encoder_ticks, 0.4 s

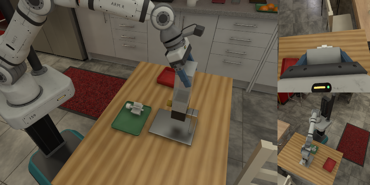R joints -31 41 65 -11 46 22, 731 363 317, 48 12 -87, 25 -97 0, 90. Torso joints 529. Camera 918 -139 707, -49 56 -67, 78 62 -5
1698,2511,2793,1922,2568,2299,90,529

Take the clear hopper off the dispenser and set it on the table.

1709,2484,2759,1938,2624,2271,77,529
